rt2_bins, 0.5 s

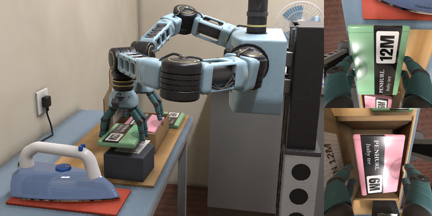R 425 -3 110, 1 0 -100, -100 0 -1, 110, tips 19 -61 132, 19 65 131, -19 65 132, -19 -61 132. L 417 247 126, 0 0 -100, 100 0 0, 107, tips 19 62 131, 19 -61 132, -19 -61 132, -19 62 132. Base. Camera 55 1426 561, 20 -94 -28, -98 -21 0

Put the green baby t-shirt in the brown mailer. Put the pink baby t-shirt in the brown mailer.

0 126 119 135 128 128 128 34 128 136 127 128 119 128 128 118 128 128 135 128 126 116 128 128 128 128 45 128 128 128 128 128 128 128 128 128 128 128 128 128 128 128
